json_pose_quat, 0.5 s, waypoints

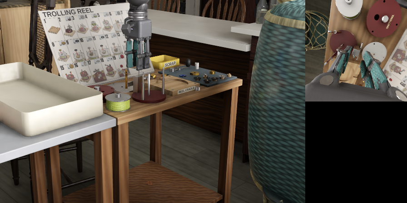R 628 41 111, 1 0 -100, 100 -9 1, 37. Camera -363 1101 473, 62 -71 -33, -75 -66 1
{"arm": {"position": [0.628, 0.041, 0.111], "rotation": [0.003, 0.739, 0.674, 0.001], "gripper": 0.037}}

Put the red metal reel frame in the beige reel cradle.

{"arm": {"position": [0.628, 0.041, 0.072], "rotation": [0.002, 0.741, 0.671, 0.002]}}
